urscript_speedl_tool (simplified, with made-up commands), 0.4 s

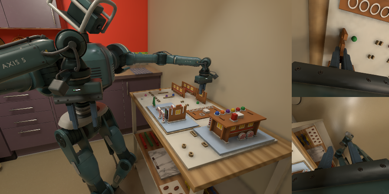R -171 223 354, 0 100 0, -97 0 -24, 40. L 388 364 964, 0 100 0, -95 0 -32, 7. Base. Camera 446, 0 38 92, 100 0 0

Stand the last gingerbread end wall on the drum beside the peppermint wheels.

right: speedl(in_tool([0.000, 0.000, 0.000, 0.00, 0.00, 0.00]), a=5)
right: rq_move(162)
left: speedl(in_tool([0.001, 0.004, -0.062, 0.00, 0.00, -0.02]), a=5)
left: rq_move(246)
set_base([0.000, 0.000, 0.000])
